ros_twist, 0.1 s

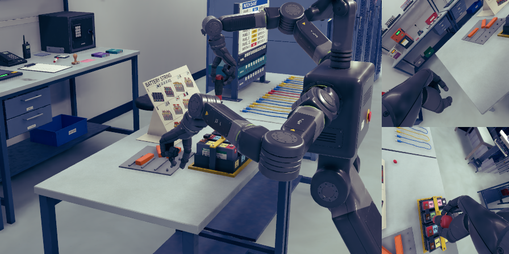R 493 -228 311, 22 22 -95, -67 -67 -31, 28, tips 15 25 124, 24 67 125, 6 69 125, -10 43 56, -22 41 51. L 366 372 201, 0 0 -100, -99 17 0, 6, tips 16 -32 124, 16 -62 126, 6 -43 74, -10 -40 66, -22 -39 59. Base. Camera -306 1658 792, 42 -85 -31, -90 -44 0

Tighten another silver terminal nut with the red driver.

right_twist: {linear: {x: 0.006, y: -0.007, z: -0.001}, angular: {x: 0.02, y: -0.04, z: 1.24}}
right_gripper: {position: 0.015}
right_thumb: {thumb_x: -0.004, thumb_y: -0.055, thumb_z: 0.010}
right_index: {index_x: 0.004, index_y: 0.021, index_z: 0.005}
right_middle: {middle_x: 0.000, middle_y: 0.035, middle_z: 0.010}
right_ring: {ring_x: 0.000, ring_y: 0.000, ring_z: 0.000}
right_little: {little_x: 0.000, little_y: 0.000, little_z: 0.000}
left_twist: {linear: {x: 0.000, y: 0.000, z: 0.000}, angular: {x: 0.00, y: 0.00, z: 0.00}}
left_gripper: {position: 0.006}
left_thumb: {thumb_x: 0.000, thumb_y: 0.000, thumb_z: 0.000}
left_index: {index_x: 0.000, index_y: 0.000, index_z: 0.000}
left_middle: {middle_x: 0.000, middle_y: 0.000, middle_z: 0.000}
left_ring: {ring_x: 0.000, ring_y: 0.000, ring_z: 0.000}
left_little: {little_x: 0.000, little_y: 0.000, little_z: 0.000}
cmd_vel: {linear: {x: 0.000, y: 0.000}, angular: {z: 0.00}}
